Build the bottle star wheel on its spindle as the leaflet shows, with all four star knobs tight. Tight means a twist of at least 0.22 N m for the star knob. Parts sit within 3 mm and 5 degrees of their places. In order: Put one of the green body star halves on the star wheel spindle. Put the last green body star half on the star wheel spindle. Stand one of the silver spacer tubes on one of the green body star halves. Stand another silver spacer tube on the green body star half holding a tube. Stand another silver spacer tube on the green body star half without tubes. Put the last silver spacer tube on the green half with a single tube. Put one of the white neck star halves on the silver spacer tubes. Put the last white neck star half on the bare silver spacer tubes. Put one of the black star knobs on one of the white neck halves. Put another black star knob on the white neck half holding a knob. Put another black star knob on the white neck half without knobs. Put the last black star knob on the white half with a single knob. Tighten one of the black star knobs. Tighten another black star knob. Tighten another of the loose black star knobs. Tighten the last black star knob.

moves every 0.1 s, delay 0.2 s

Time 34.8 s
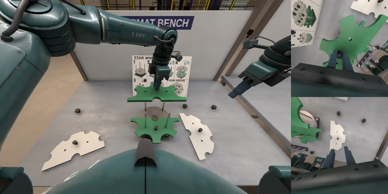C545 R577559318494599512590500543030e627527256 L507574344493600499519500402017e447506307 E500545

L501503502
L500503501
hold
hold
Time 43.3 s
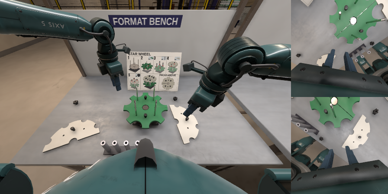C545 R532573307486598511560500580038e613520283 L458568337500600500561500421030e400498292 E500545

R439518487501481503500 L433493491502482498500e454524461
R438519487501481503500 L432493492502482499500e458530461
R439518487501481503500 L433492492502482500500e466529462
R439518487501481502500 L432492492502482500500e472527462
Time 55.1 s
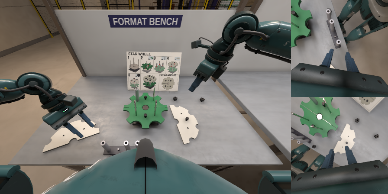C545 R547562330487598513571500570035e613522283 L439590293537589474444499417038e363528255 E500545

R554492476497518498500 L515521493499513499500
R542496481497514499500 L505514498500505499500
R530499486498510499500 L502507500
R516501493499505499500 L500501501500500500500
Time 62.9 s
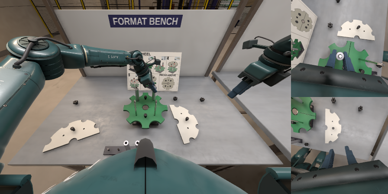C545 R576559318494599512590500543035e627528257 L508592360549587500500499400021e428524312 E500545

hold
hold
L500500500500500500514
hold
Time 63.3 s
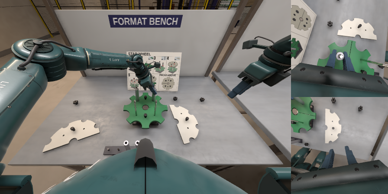C545 R576559318494599512590500543035e627528257 L508595360549587500500499400021e428525312 E500545

hold
hold
hold
hold
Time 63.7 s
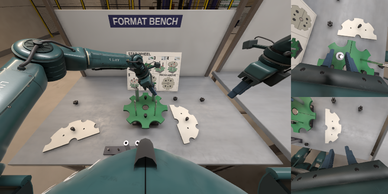C545 R576559318494599512590500543035e627528257 L508595360549587500500499400035e428525312 E500545

R489504497500496500503 L500489500
R477509493499491500500 L500476500
R462514489498485499500 L500463500
R451519485498481499500 L498458499
R443522483498478499500e486490533 L490458496500497501500
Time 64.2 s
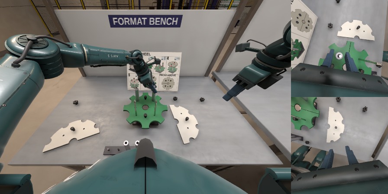C545 R570561316493599511586500551038e626527258 L508589360549587500500499400035e428523312 E500545

R440523482498477499500 L480460492500493502500
R440522482499476498500 L464465486499487504500
R439523482498475498500 L452468481499482506500e462457471
R440523482498476499500 L445473478498480507500e461458465
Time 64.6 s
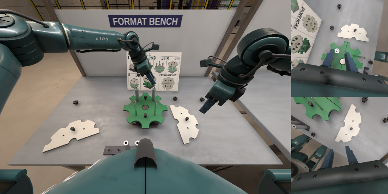C545 R547570309493600506566500575038e620524272 L503572357547588503508500400035e423512308 E500545

R441523482499476499500 L443475476498480507500e462463462
R441523483499476498500 L441480475497480507500e462472460
R440524483499476498500 L439484474497480506500e459485461
R440524483500476498500 L437491474496480506500e455502465
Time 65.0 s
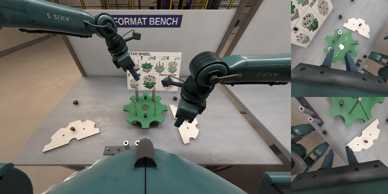C545 R522580301495600502536500593038e603522293 L480561348537592514535500406035e407496295 E500545

R441523483500476498500 L437496473495479506500e453513467
R444523485500478498500 L437499472495479506500e454521467
R451522487500481499500 L436501472495479506500e457526466
R469522492500488500500 L437501472495480506500e461531466
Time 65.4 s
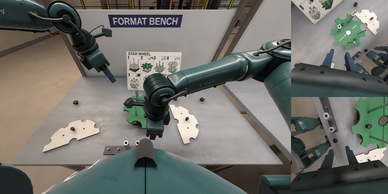C545 R498590293499600500502500600038e575524310 L455557337524595518561499421035e388494279 E500545

R485521496500494500500 L438501472494480506500e466532465
R495514499 L439501473494480505500e471533465
R498506501501499500500 L443502474494482504500e476535468
R499501501 L455503479495486503500e483529475
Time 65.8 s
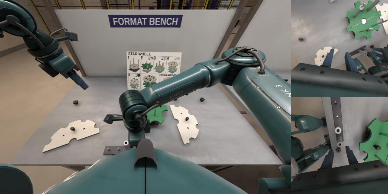C545 R486599290500600500487501599038e557530314 L429557325512598517581500442035e372506264 E500545

L468506485496490503500e490520483
L483504493497494502500e495508490
L494502498
hold
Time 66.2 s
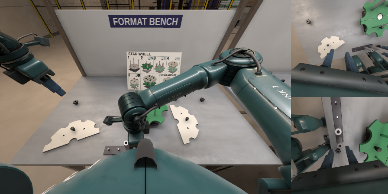C545 R486600290500600500486500599038e556530314 L413559317507599513591500458035e364519253 E500545

hold
R499508500
R497517501
R498523501500499501500
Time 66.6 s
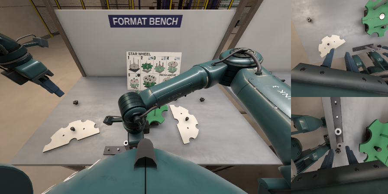C545 R486600290500600500486500599038e556530314 L412559317506599512591500459035e364519252 E500545

R499523500
R500521500
R500519500
R500512500
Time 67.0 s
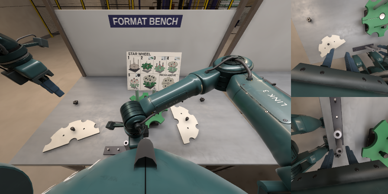C545 R485609290499600500486500599038e555535314 L412559317506599512591500459035e364519252 E500545

hold
hold
hold
hold
hold
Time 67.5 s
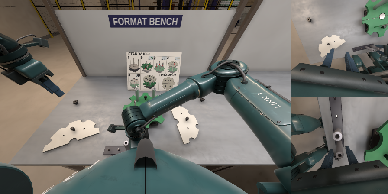C545 R485613290499600500486500599038e554538314 L412559317506599512591500458035e364519252 E500545

R499500501
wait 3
R500500500500500500462
hold
hold
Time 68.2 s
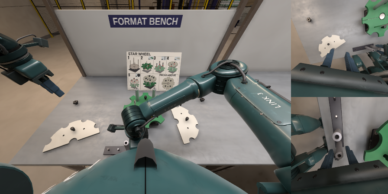C545 R485613291499600500486500599038e554538314 L412559317506599512591500458035e364519252 E500545

hold
hold
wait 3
R500489500
R500477500
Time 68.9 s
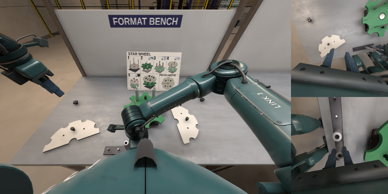C545 R485613291499600500486500599021e554538314 L412559317506599512591500459035e364519252 E500545

R501465501
R501458503500501500500
R504451509500502500500
R507446514499502499500
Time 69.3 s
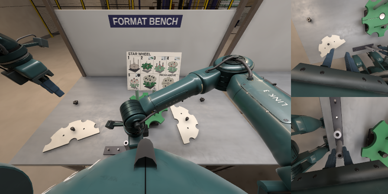C545 R485605291499600500486500599021e555534314 L412559317506599512591500459035e364519252 E500545

R509443517500503500500
R510441519500503500500e518469492
R511442521500503500500e516469490
R512444524500503499500
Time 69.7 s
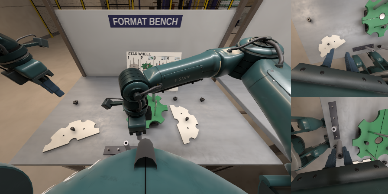C545 R488583296499600500489500599021e561522313 L412559317506599512591500459035e364519252 E500545

R516452530500504499500
R521461538500504500500
R526478547500504500500
R528493551500503500500
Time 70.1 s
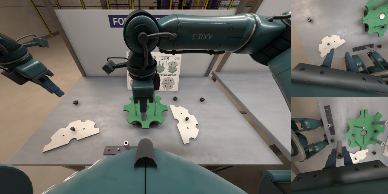C545 R493560306500600500493500600021e568511309 L412559317506599512591500459035e364519252 E500545

R525504547500503500500
R519509536
R512515522501501499500
R504518509
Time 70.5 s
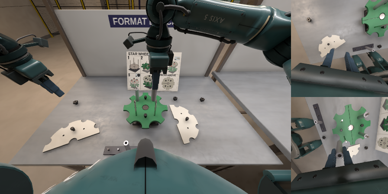C545 R503554325499600499498501600021e576513307 L412559317506599512591500459035e364519252 E500545

R500514502
hold
R500501500
hold
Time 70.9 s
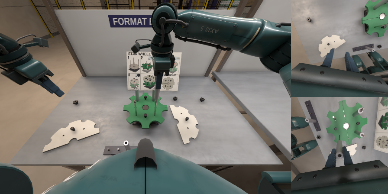C545 R506560331500600500499500600021e577517308 L412559317506599512591500459035e364519252 E500545

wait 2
R500501499
R500503499
R501505499
R501506500
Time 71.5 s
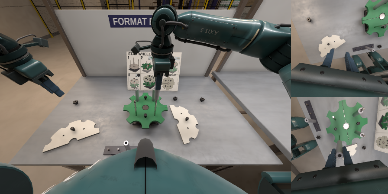C545 R506561331500600500499500600021e577517308 L412559317506599512591500459035e364519252 E500545

R500506500
R500506500
R500506500
R500505500
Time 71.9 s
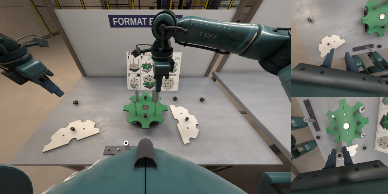C545 R506564331500600500499500600021e578518308 L412559317506599512591500459035e364519252 E500545

R500504500
hold
hold
hold
